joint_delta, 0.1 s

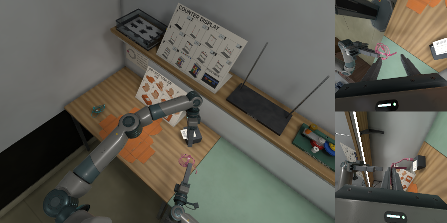R joints 60 39 -86 134 -25 -71 -6, 635 -49 1140, 93 37 -1, 0 -1 -100, 6. L joints 100 8 -86 39 118 -104 -15, 723 35 1211, -29 -32 -90, 73 54 -42, 70. Torso joints 790. Base. Camera 129 -144 2308, 49 29 -82, 64 -76 11

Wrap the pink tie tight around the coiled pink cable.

R499500500500498501502499 L500500500499500500500500 B499509500
